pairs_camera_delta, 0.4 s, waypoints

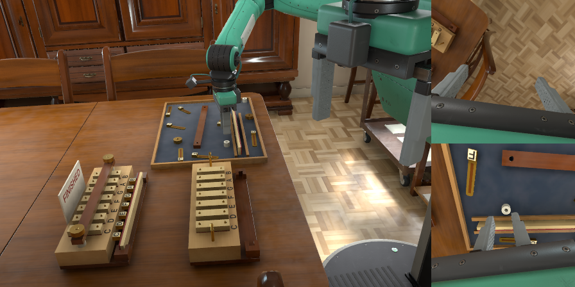R 29 -48 1131, 5 88 48, -18 -46 87, 28. L 154 -17 404, 6 87 48, 48 40 -78, 110. Base. Camera 576, -6 -88 -48

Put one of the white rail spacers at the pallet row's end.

R: position x=+2 y=+7 z=+12 rotation rx=+0.2 ry=+2.2 rz=+1.1 | L: position x=+0 y=+0 z=+0 | base forward=+0 left=+0 turn_left=+0.0
